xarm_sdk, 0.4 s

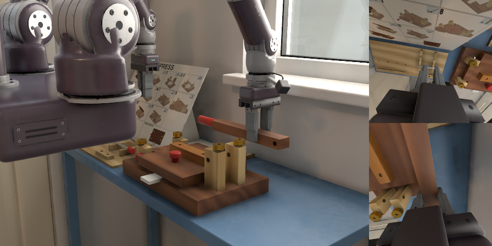R 521 -99 135, 0 -1 -100, 100 -2 0, 36. L 452 328 189, -1 1 -100, -1 -100 -1, 18. Base. Camera -212 -791 409, 57 78 -24, 81 -59 -1
right.set_servo_cartesian([521.1, -99.0, 134.6, 179.8, 0.5, 89.0])
right.set_gripper_position(324)
left.set_servo_cartesian([451.9, 327.9, 189.4, -179.7, 0.4, -0.4])
left.set_gripper_position(160)
base.move(0.0, 0.0, 0.0)

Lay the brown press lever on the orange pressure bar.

right.set_servo_cartesian([483.3, -7.7, 139.3, 179.9, 0.0, 89.8])
right.set_gripper_position(234)
left.set_servo_cartesian([451.7, 328.4, 189.4, -179.6, 0.3, -0.4])
base.move(-0.1, 0.1, 0.0)
